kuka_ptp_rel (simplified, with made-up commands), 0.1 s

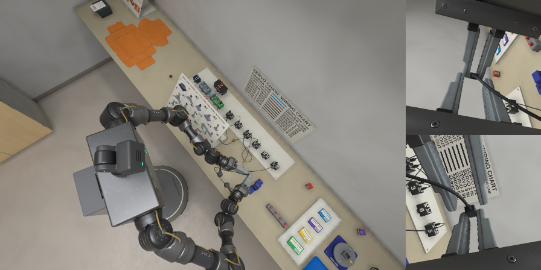R joints 55 49 -108 105 46 -19 -26, 601 -208 1091, 88 47 -10, 14 -5 99, 12. L joints 48 6 -89 83 21 -23 -37, 585 -176 1094, 66 -74 -13, -14 5 -99, 28. Torso joints 928. Base. Camera 222 -220 2284, 19 27 -94, 91 -41 6

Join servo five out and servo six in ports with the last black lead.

R: GRIP(0.0)
L: PTP_REL {A1 0.08, A2 -0.24, A3 0.10, A4 -0.45, A5 -0.17, A6 0.18, A7 0.14}
